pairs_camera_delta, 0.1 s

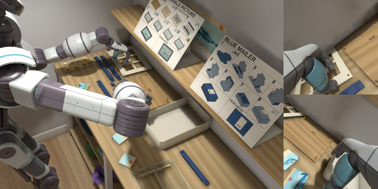R -26 78 1686, -6 73 68, 77 -40 49, 119, tips 21 -14 152, 30 130 154, 6 130 155. L -141 -227 2052, -3 73 69, -92 25 -31, 32, tips 22 -30 153, 33 -82 155, 9 -82 154. Base. Camera 1342, 5 -73 -68

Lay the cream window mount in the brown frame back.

R: position x=+0 y=+0 z=+0 rotation rx=+0.0 ry=+0.1 rz=+0.0 thumb thumb_x=+0 thumb_y=+0 thumb_z=+0 | L: position x=+7 y=-13 z=+24 rotation rx=+0.1 ry=+0.0 rz=-0.7 grip=-9 thumb thumb_x=+0 thumb_y=-2 thumb_z=+0 index index_x=+1 index_y=+0 index_z=+0 middle middle_x=+1 middle_y=+0 middle_z=+0
